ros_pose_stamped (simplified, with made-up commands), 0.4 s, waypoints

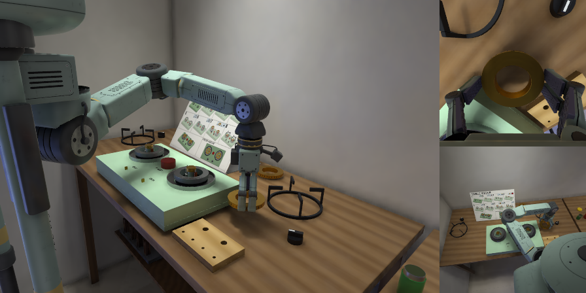R 567 -269 66, 0 0 -100, -84 -55 0, 101. Base. Camera -51 -640 445, 76 57 -31, 61 -79 3
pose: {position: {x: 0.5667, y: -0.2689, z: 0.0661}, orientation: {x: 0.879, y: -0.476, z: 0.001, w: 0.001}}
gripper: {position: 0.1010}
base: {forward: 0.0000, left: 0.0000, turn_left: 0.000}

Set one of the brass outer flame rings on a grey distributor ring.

pose: {position: {x: 0.5606, y: -0.2110, z: 0.1336}, orientation: {x: 0.879, y: -0.477, z: 0.000, w: 0.000}}
gripper: {position: 0.0913}
